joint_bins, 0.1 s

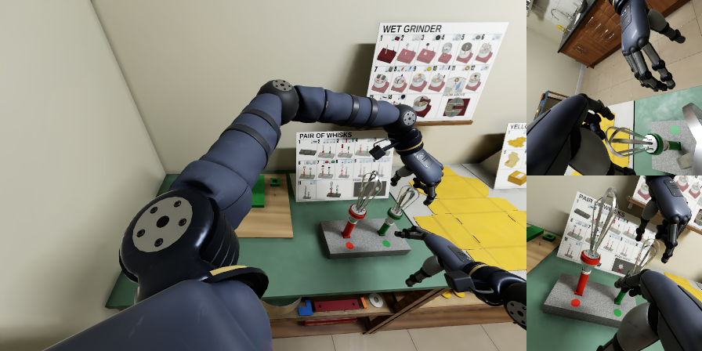R joints 61 21 -74 94 -117 44 -159, 522 111 189, -8 36 -93, 62 75 23, 96, tips 15 -12 123, 21 106 124, 4 106 125, -13 107 122, -28 104 102. L joints 102 42 -113 72 133 -50 -75, 654 218 261, 25 3 -97, -13 99 0, 52, tips 15 -1 125, 15 -92 126, 6 -43 74, -10 -41 64, -22 -40 58. Torso joints 741. Base. Head 61 42. Camera 91 74 679, 36 65 -67, 88 -48 0

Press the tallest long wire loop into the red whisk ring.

128 128 128 128 128 128 128 255 128 128 128 128 128 128 128 128 128 128 128 128 128 128 128 133 130 130 129 127 122 132 139 128 128 128 128 128 128 128 128 128 128 128 129 128 128 128 128 128 128 128 128 128
